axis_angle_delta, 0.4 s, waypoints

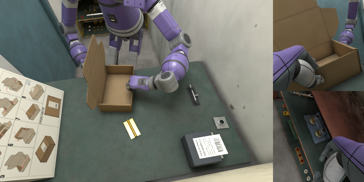R 310 -101 575, 0 -33 -94, 50 82 -28, 16, tips 17 25 106, 17 69 108, 6 44 74, -10 40 66. L 395 262 916, -18 -38 -91, -26 91 -33, 0, tips 16 -42 124, 21 -54 126, 4 -53 125, -12 -52 121. Base. Camera 791 442 1557, -49 -20 -85, -34 94 -3

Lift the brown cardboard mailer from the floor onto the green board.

right position: 0.0 0.0 0.0; rotation: -0.34 -0.94 -0.01 0.1; gripper: 1.6; thumb: 0.0 0.0 0.0; index: -0.1 0.0 0.0; middle: 0.0 0.0 0.0; ring: 0.0 0.0 0.0
left position: 0.0 0.0 -0.2; rotation: -0.99 0.06 0.16 0.2; gripper: 0.2; thumb: 0.0 0.3 0.0; index: 0.0 -0.3 0.0; middle: 0.0 -0.3 0.0; ring: 0.0 -0.3 0.0
base: 0.0 0.0 0.0
